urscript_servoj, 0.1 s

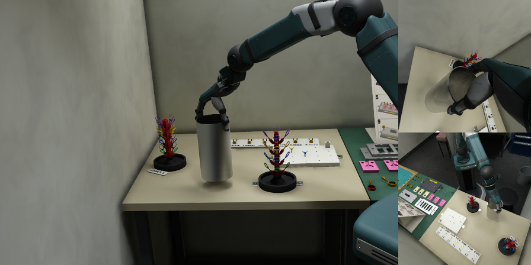R joints -9 29 86 27 0, 698 120 208, 0 0 -100, 99 16 0, 94, tips 15 -6 124, 21 104 123, 4 102 125. Torso joints 577. Base. Camera -373 868 653, 79 -51 -34, -57 -82 -8
servoj([-0.1627, 0.5146, 1.5066, 0.4763, 0.0008])
rq_move(5)
set_thumb([0.015, -0.006, 0.124])
set_index([0.021, 0.104, 0.123])
set_middle([0.004, 0.102, 0.125])
set_torso([0.577])
set_base([0.000, 0.000, 0.0000])

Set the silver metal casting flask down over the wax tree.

servoj([-0.1611, 0.5090, 1.5103, 0.4771, -0.0005])
rq_move(43)
set_thumb([0.017, 0.038, 0.122])
set_index([0.020, 0.075, 0.127])
set_middle([0.005, 0.081, 0.125])
set_base([0.000, 0.000, -0.0004])
